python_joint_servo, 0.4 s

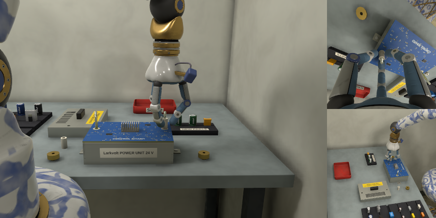R joints -3 23 -24 112 13 47 -136, 460 -120 77, 0 0 -100, -31 95 0, 20, tips 0 -18 146, 16 9 147, -16 9 146. Torso joints 466. Base. Camera -151 -278 274, 93 25 -26, 26 -97 2
arm.servo_j([-0.056, 0.409, -0.419, 1.953, 0.220, 0.823, -2.367])
arm.gripper.move(0.020)
arm.move_thumb(0.000, -0.018, 0.146)
arm.move_index(0.016, 0.009, 0.147)
arm.move_middle(-0.016, 0.009, 0.146)
torso.move(0.466)
base.move(0.000, 0.000, 0.000)

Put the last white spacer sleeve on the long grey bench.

arm.gripper.move(0.007)
arm.move_thumb(0.000, -0.011, 0.146)
arm.move_index(0.008, 0.005, 0.147)
arm.move_middle(-0.011, 0.006, 0.146)
